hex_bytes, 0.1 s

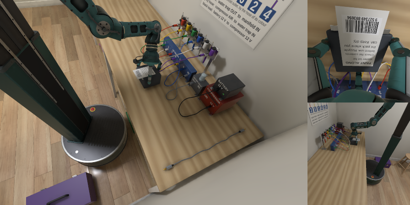R 29 612 609, -1 100 2, 0 -2 100, 120, tips 0 -74 152, 67 39 153, -47 27 153. Base. Camera 1432, 8 84 54, 100 -9 0

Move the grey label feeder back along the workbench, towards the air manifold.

7FB807801800800800496800800800800800800800800800800800800
